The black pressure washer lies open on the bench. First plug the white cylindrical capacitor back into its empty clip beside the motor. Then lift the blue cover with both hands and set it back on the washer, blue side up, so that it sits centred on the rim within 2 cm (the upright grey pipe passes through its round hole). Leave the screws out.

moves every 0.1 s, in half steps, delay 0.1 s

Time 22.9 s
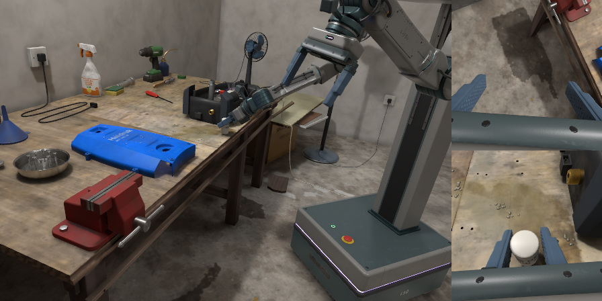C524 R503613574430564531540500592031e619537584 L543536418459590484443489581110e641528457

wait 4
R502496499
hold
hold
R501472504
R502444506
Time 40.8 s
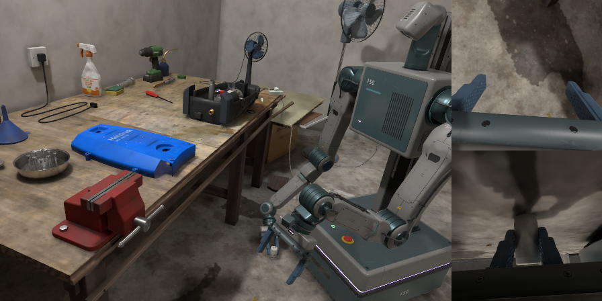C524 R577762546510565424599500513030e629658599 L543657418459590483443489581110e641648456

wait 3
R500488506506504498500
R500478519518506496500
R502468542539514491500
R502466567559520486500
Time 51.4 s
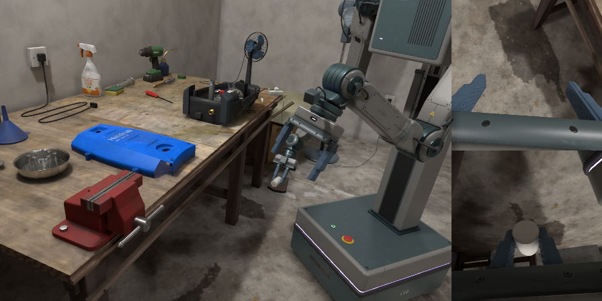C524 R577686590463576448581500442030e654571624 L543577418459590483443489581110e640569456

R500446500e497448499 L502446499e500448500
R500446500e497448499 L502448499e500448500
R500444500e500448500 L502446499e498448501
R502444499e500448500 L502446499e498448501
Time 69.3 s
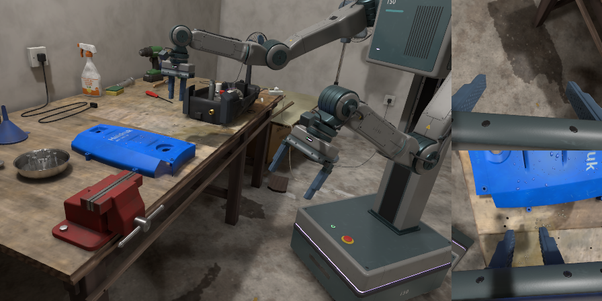C524 R461581537496599491409500540032e550539565 L543593418459590483443489581110e641585457

R502550499e497546499 L503548501e497550499
R502548499e497546499 L503550501e497550499
R502548499e497548499 L500550500e497550499
R503548501e497548499 L500550500e497550499
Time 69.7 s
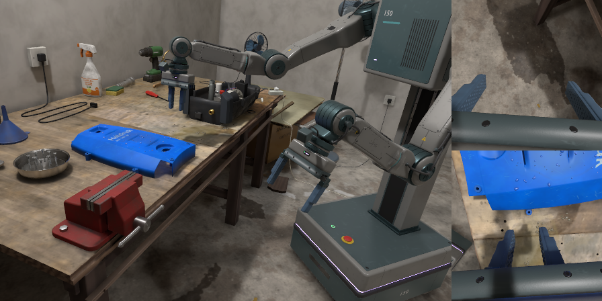C524 R461590537496599491409500540032e550548565 L543603418459590484443489581110e641594457

R503550501e497548499 L500550500e497550499
R503550501e497548499 L502550499e497550499
R503548501e497548499 L503548501e497552499
R502548499e497548499 L502548499e497552499
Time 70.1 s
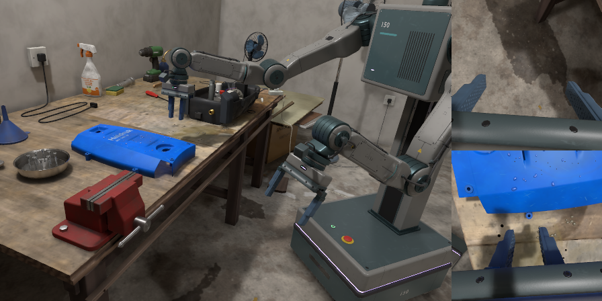C524 R461599537496599491409500540032e550557565 L543612418459590483443489581110e641603457

R502548499e497548499 L502550499e497552499
R502546499e497548499 L502546499e497552499
R502538499e497548499 L502540499e495550498
R503528501e497538499 L503528501e493540498
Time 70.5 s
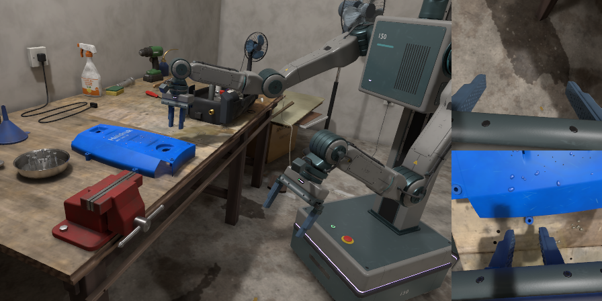C524 R461608537496599491409500540032e550566565 L543621418459590483443489581110e641612457

R503516501e497522499 L500518500e496524499
hold
hold
L503500501
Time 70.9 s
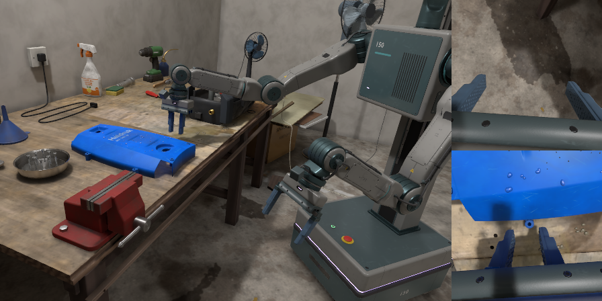C524 R461611537496599491409500540032e550569565 L543624418459590483443489581110e641616456

hold
hold
hold
R501516502
R499536504
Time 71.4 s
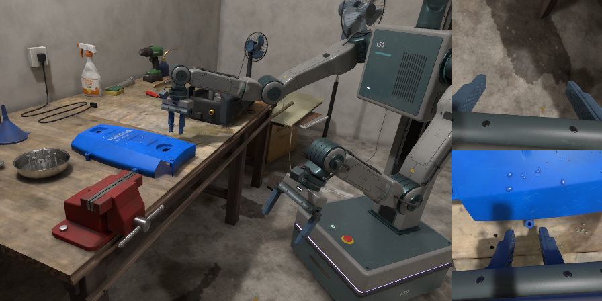C524 R461611537496599491409500540032e550569565 L543624418459590483443489581110e641616457

R500550506
R499550504
R499538498
R500526494
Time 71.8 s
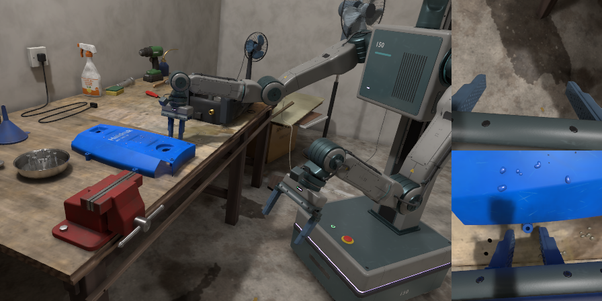C524 R460619538496599491409500540032e550570566 L543624418459590483443489581110e641616457

R500514494
R501506496
hold
hold
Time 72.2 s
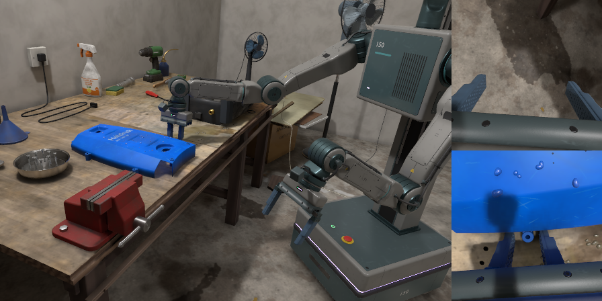C524 R460622537496599491409500540032e550569565 L543624418459590483443489581110e641616457

hold
R502496499500500500468
hold
hold
hold
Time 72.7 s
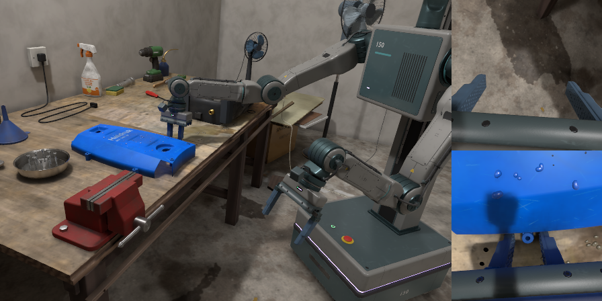C524 R460622536496599491409500540032e550569565 L543624418459590483443489581110e641616457

R503498501
hold
hold
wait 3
R513498495 L506498511512488511500
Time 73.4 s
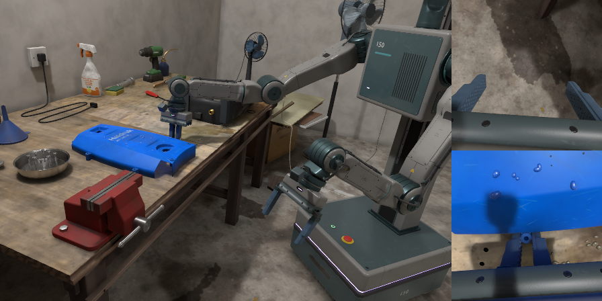C524 R460622536496599491409500540013e550569565 L543624418459590483443489581110e641616457

R523498488 L509498525526476520500
R541498477500498500500 L516498541547460532500
R555500468 L517494549563450540472
R565498460498496501500 L519494553575444539500
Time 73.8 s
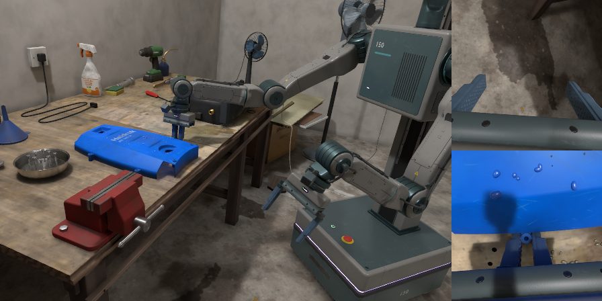C524 R465622534496600491409500541013e554576564 L545624424447585494432462563110e649619456

R570498457498496501500 L516494552581442537500
R569498455498496501500 L513494549585442532500
R570498452498496501500 L510492547588444528500
R568498451498496501500 L508490542591448525500
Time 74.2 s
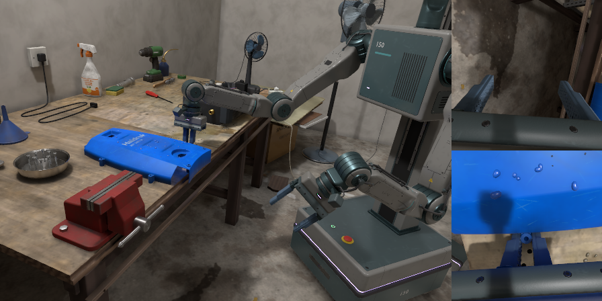C524 R476623526496600491408500539013e562587561 L547623432430570511431429510082e663623454

R567498449498494501500 L508490540594450520500
R564498448 L504490535595452518500
R564498446498496501500 L501490534596454515500
R561498445498496501500 L500490530598456512500
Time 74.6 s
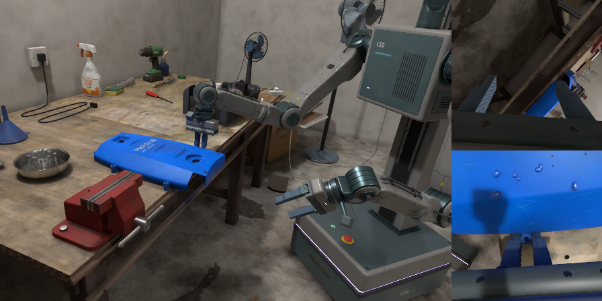C524 R488623517496600491407500537013e570593555 L547622439417551523445433450082e673624455

R560498443498496501500 L498490526599458510500
R557498440498494501500 L496490525600460507500
R557498438 L493490522600462507500
R552498437498494501500 L492490520601466505500
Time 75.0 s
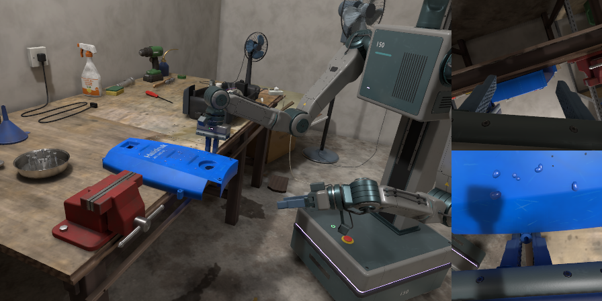C524 R498623507497600492406500535013e578597547 L547621443409531526466475410082e679626459

R550498436 L491490516601468505500
R545498440496496501500 L490490514603470504500
R540498444496496501500 L487490511603470504500
R531498455 L486490509603472504500
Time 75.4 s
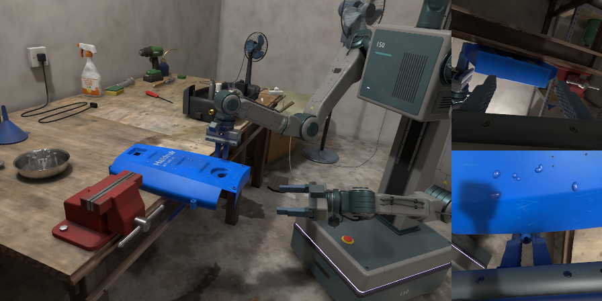C524 R506623497497600492406500533013e584597539 L545619445403513522484533407082e681626466

R522498467 L486490507603474504500
R512496481496498501500 L483492506604476506500
R506496492 L482490502604476506500
L479492501604478508500
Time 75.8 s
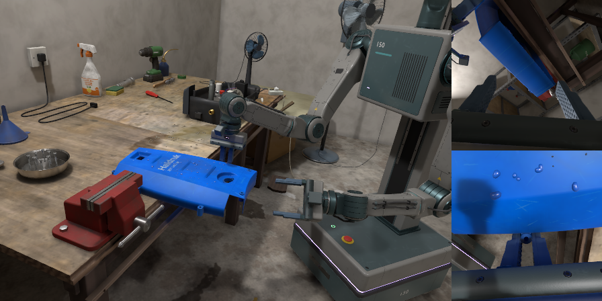C524 R508623492497600492405500532013e586597536 L542618446401500510494582443082e680627474

L478492499600480507500
L481494500586482508500
L483494500566486507500
L481494500539492503500
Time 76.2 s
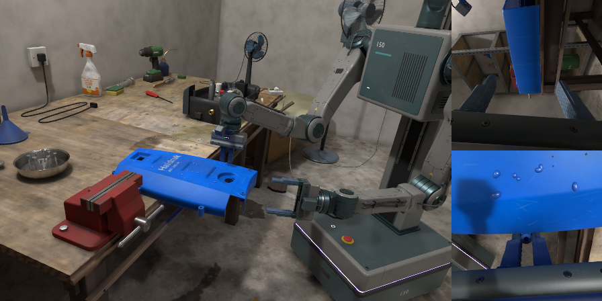C524 R508623492497600492405500532013e586597536 L538618446400494497494600492082e677626481

L477494500
hold
hold
hold
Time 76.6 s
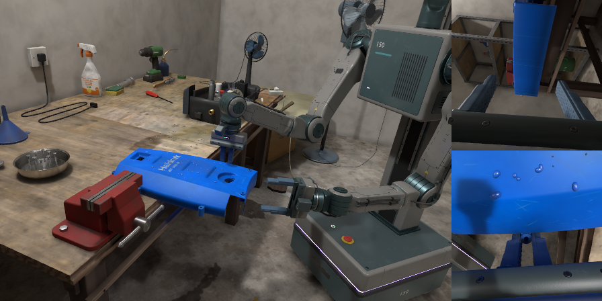C524 R508623492497600492405500532013e586597536 L535617446400493495493600500082e674626482

L501496502
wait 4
L503494501
R500498500
hold
hold
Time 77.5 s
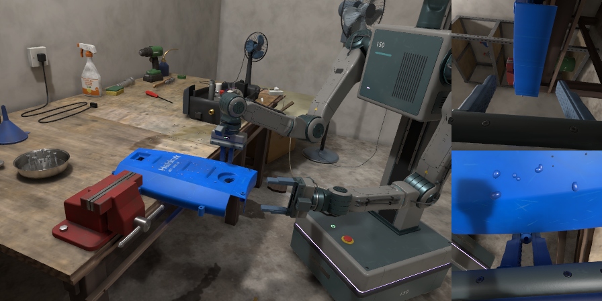C524 R508623492497600492405500532013e586597536 L535617446400493496493600500082e674626482

hold
L477498500
L453496499
L429492497500502500500
L423494497
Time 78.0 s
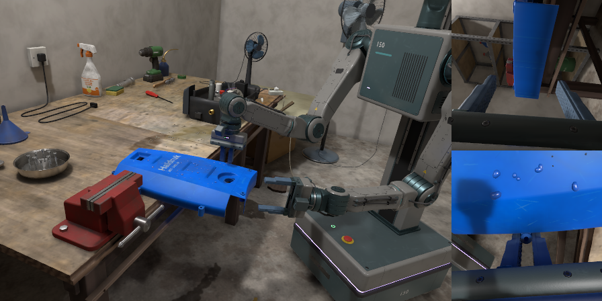C524 R508623492497600492405500532013e586597536 L530617446400493496493600500082e668625481

L435494497500504500500
L454496497500502500460
L477494500500502500460
L489494500500500500460
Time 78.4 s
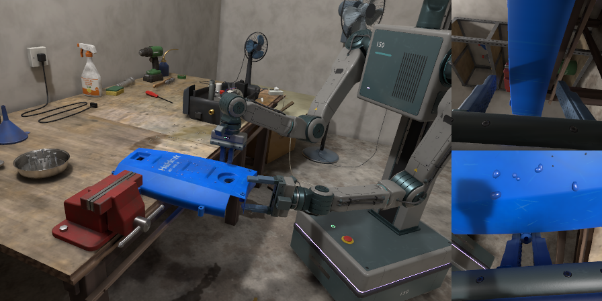C524 R508623492497600492405499532013e586597536 L520616445400493497493600500082e659623479

hold
L503496501500500500460
L503496501500500500460
L503496501500500500490
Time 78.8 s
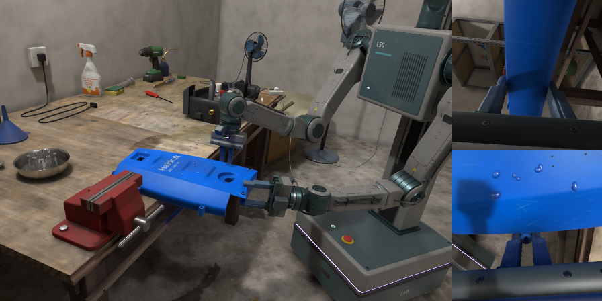C524 R508623492497600491405500532013e586597536 L519616445400494497494600500051e658623479

L503496501500500500490
L500496500500500500490
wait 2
L503496501
hold
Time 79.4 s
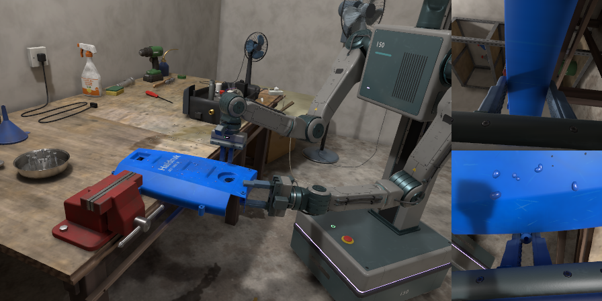C524 R508623492497600491405500532013e586597536 L519616445400494497494600500051e658623479

hold
hold
R500498500498500501517
hold
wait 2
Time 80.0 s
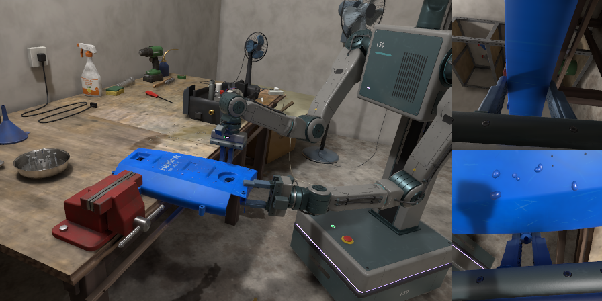C524 R508623492497599490405500532013e586597537 L519616445400493497493600500051e658623479

hold
hold
R501494502
R499482509497504503500
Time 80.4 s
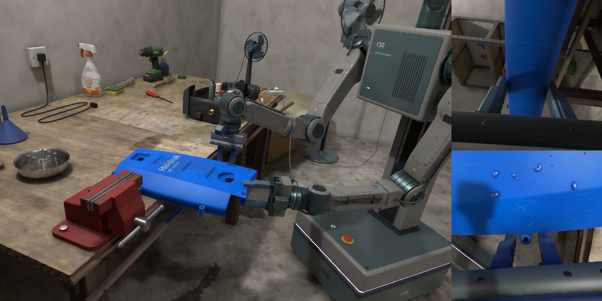C524 R508623492496599490405500532030e586597537 L519616445400494497494600501051e658623479

R497466516494506508500
R492446526488510515500
R487426536483514519500
R482408551481518524500
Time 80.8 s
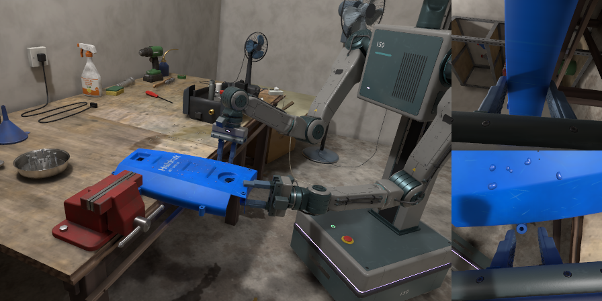C524 R507615496489598484407495537030e587599539 L519616445400494497494600501051e658623479

R479400562480522526526
R479398573478524529500 L513496500498500501500
R480402581480528528500 L526496502498498501500
R481410591482530527500 L545496501498496501500
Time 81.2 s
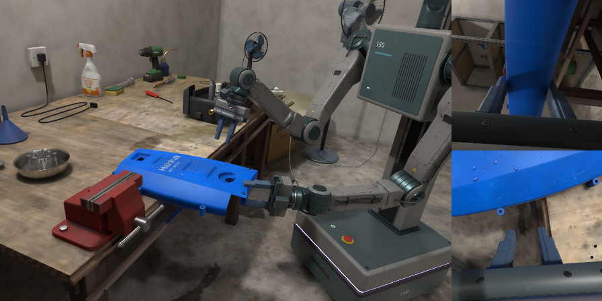C524 R503598508470592475415486551044e586603547 L520616445400494496494600501051e660624479

R484420601485534524500 L559496500498494501500
R485434613488538521500 L572496500498494501500
R487444619490542518500 L578496500498494501500
R489456625491546516500 L580496499496492501500
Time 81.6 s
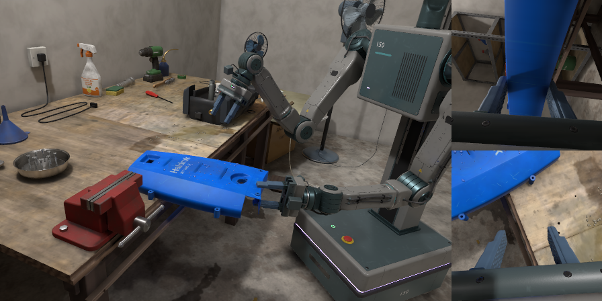C524 R500586526453585477431480570056e583606561 L532616445400494492494600501051e670625483

R491462626492548513500 L582496499498492501500
R492470630491550512500 L583496501498492501500
R495474631491552510500 L581496501498492501500
R498480632491552510500 L577496501498492501500
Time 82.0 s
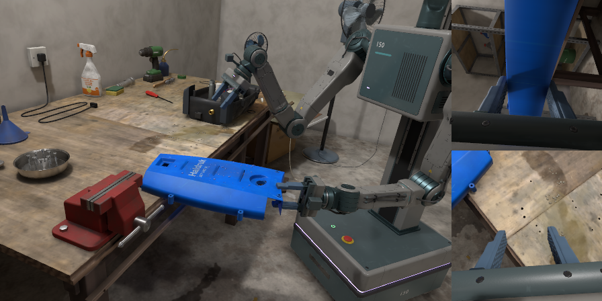C524 R498581549441580488456481588056e580608581 L546616445401494487494600500051e684626487

R498482632491554512500 L568496500498494501500
R498486634491554512500 L553496500498496501500
R498488634491554512500 L540496499
R500490633489552512500 L523496500498498501500
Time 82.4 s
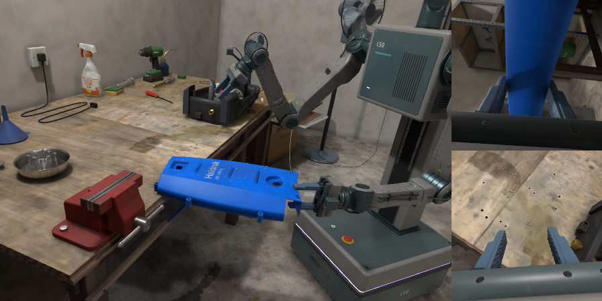C524 R498579572435576504487484598056e581606605 L556616445401494484494600500051e693625490

R500492633490552514500
R503492635491552516500
R503492635491552516500
R505492634490552519500
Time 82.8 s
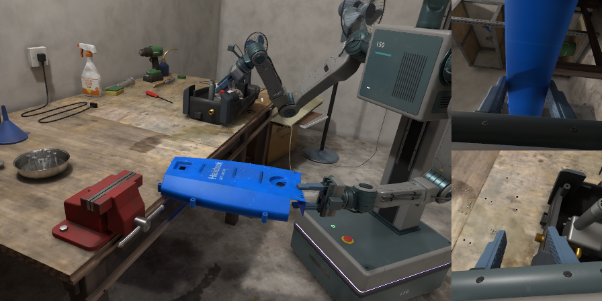C524 R497578595432571520520490598056e585598631 L557616445402493484493600500051e694625490

R505492630490550519500
R507494610493544517500
R506494585494534513500
R505496549496520508500 L501498497498500501500
